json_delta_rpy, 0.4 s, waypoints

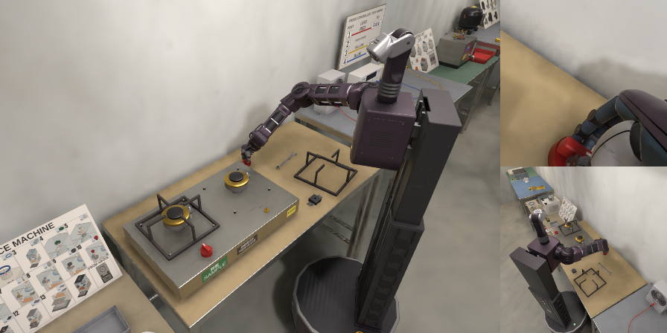R 579 -219 27, 0 0 -100, 70 -71 0, 7, tips 12 29 104, 20 47 106, 5 49 105, -8 33 52, -18 33 47. Base. Camera 188 1077 1030, 22 -76 -61, -96 -28 0

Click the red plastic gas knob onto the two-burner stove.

{"arm": {"position": {"x": -5.5, "y": 19.2, "z": 30.0}, "grip": 0.00, "thumb": {"thumb_x": 3.2, "thumb_y": 20.8, "thumb_z": -8.4}, "index": {"index_x": -2.2, "index_y": -12.4, "index_z": -4.1}, "middle": {"middle_x": -0.5, "middle_y": -8.8, "middle_z": -4.4}, "ring": {"ring_x": 0.1, "ring_y": -0.1, "ring_z": -3.1}, "little": {"little_x": 0.1, "little_y": 1.0, "little_z": -3.0}}, "base": {"forward": -0.1, "left": -0.6, "turn_left": 0.1}}
